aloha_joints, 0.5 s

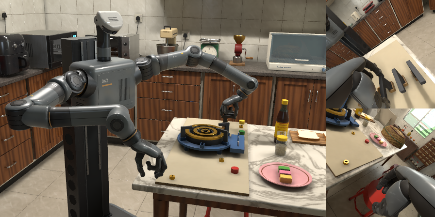R joints 32 78 -31 116 85 -56 -4, 564 -250 123, 0 0 -100, 71 70 0, 30, tips 17 23 123, 26 70 125, 6 70 124, -13 40 66. L joints 86 86 -120 62 135 -100 -164, 386 609 79, 0 0 -100, 80 60 0, 31, tips 14 -14 124, 26 -78 125, 6 -44 67, -13 -40 59. Torso joints 559. Base. Camera 1270 -1042 681, -61 74 -29, 77 64 2
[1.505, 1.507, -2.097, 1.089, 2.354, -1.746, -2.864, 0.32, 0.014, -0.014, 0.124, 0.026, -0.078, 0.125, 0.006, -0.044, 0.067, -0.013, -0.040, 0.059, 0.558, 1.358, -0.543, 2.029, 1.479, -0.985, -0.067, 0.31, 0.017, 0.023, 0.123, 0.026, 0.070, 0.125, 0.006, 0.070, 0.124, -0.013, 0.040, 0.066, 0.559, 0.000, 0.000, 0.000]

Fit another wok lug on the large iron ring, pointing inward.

[1.547, 1.540, -2.087, 1.121, 2.332, -1.779, -2.838, 0.18, 0.022, -0.046, 0.116, 0.023, -0.044, 0.114, 0.006, -0.045, 0.063, -0.013, -0.042, 0.057, 0.557, 1.360, -0.542, 2.030, 1.480, -0.984, -0.068, 0.32, 0.016, 0.023, 0.123, 0.026, 0.070, 0.125, 0.006, 0.070, 0.124, -0.013, 0.040, 0.067, 0.559, 0.000, 0.000, 0.000]
